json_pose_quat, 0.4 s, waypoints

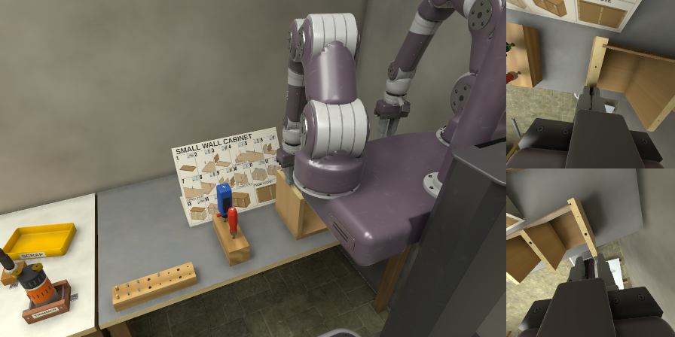R 380 -270 1122, -1 0 -100, -20 -98 0, 26. L 404 77 1009, 0 1 -100, 2 -100 -1, 6. Base. Camera -357 499 1659, 77 -29 -57, -36 -93 -2
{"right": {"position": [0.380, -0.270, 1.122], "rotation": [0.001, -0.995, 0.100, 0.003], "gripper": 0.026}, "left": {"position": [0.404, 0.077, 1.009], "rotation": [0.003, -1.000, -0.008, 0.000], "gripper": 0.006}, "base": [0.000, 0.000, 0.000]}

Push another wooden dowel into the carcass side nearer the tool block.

{"right": {"position": [0.381, -0.271, 1.122], "rotation": [0.000, -0.995, 0.100, 0.003]}, "left": {"rotation": [0.001, -1.000, -0.008, 0.001], "gripper": 0.021}}
